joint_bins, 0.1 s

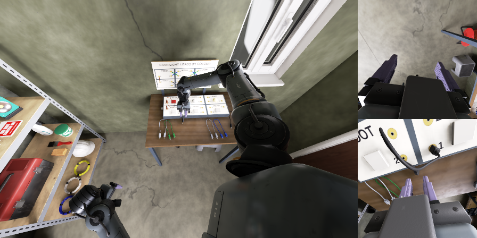R joints 60 76 -96 74 -58 10 162, 347 -584 885, -6 14 -99, -96 -29 1, 28. L joints 18 -5 -25 90 10 -108 15, 492 63 951, 0 0 -100, 0 -100 0, 94. Torso joints 548. Base. Head -69 57. Camera 185 -65 1668, 20 -50 -84, -93 -36 0

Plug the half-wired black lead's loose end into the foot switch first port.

129 122 128 120 120 129 133 75 128 128 128 128 128 128 128 255 128 128 128 128 128 128
